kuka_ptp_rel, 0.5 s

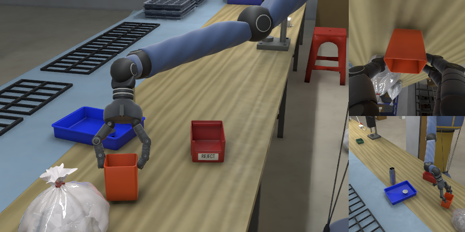R joints 55 -2 14 29 -45 -64 -118, 1120 -75 112, 26 48 -84, -89 46 -2, 85, tips 0 -58 177, 15 50 178, -15 50 178. Torso joints 850. Camera 1594 1096 770, -44 -81 -38, -88 48 -1

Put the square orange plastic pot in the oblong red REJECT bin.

PTP_REL {A1 -11.54, A2 -3.54, A3 -0.15, A4 29.02, A5 -8.44, A6 -9.32, A7 26.23}
GRIP(70.0)
